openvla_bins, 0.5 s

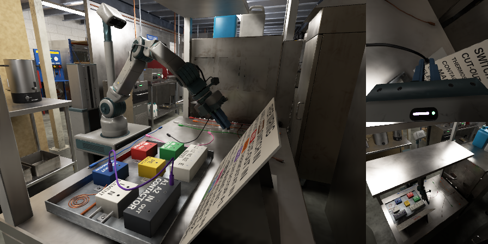R 154 9 716, 62 77 13, 50 -27 -82, 11. Base. Camera 356, 1 -96 -28

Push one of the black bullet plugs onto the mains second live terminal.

102 125 110 184 170 145 0 128 128 128
